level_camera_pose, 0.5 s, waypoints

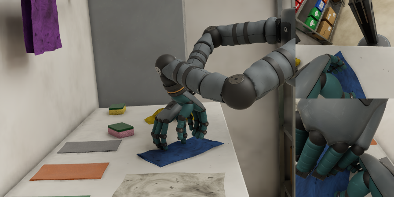R 52 386 1195, 3 100 -6, -80 -1 -60, 64, tips 14 6 124, 21 85 125, 4 85 125, -13 85 122, -28 86 109. L 99 337 1112, -17 98 -12, -78 -21 -59, 64, tips 15 -7 124, 21 -86 125, 4 -86 125, -13 -86 122, -28 -89 109. Camera 401, -2 19 98, 100 8 0
R513596549503600494420499440064t500500500i500500500m500500500r500500500l500500500 L525584528483598488422479441064t500500500i500500500m500500500r500500500l500500500

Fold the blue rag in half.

R513598549503600493420498440009t504545489i500474496m500483498r500489500l500490500 Ll500501500
